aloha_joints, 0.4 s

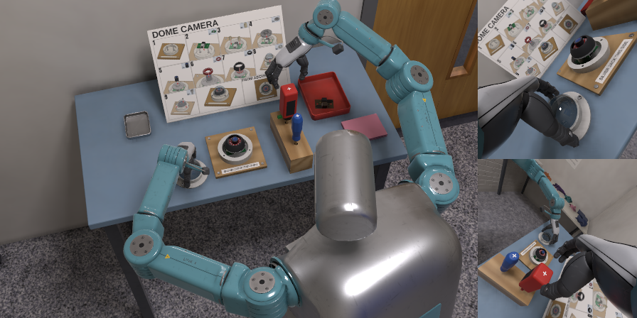R joints 112 33 -70 63 111 -89 -38, 594 -170 259, 0 0 -100, 25 97 0, 62, tips 15 8 124, 24 85 125, 6 85 125. L joints 90 38 -82 85 72 -55 14, 634 153 30, 0 1 -100, -82 57 0, 90, tips 15 6 124, 24 -99 125, 6 -99 125. Torso joints 224. Base. Camera -343 524 1487, 51 -28 -81, -53 -85 -4
[1.578, 0.668, -1.424, 1.486, 1.263, -0.954, 0.246, 0.94, 0.015, 0.006, 0.124, 0.024, -0.099, 0.125, 0.006, -0.099, 0.125, 1.961, 0.568, -1.229, 1.101, 1.945, -1.545, -0.668, 0.64, 0.015, 0.008, 0.124, 0.024, 0.085, 0.125, 0.006, 0.085, 0.125, 0.224, 0.000, 0.000, 0.000]

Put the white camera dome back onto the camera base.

[1.570, 0.668, -1.425, 1.483, 1.257, -0.946, 0.246, 0.86, 0.015, 0.001, 0.124, 0.024, -0.094, 0.125, 0.006, -0.093, 0.125, 1.961, 0.568, -1.229, 1.101, 1.945, -1.545, -0.668, 0.65, 0.015, 0.008, 0.124, 0.024, 0.085, 0.125, 0.006, 0.085, 0.125, 0.224, 0.000, 0.000, 0.000]
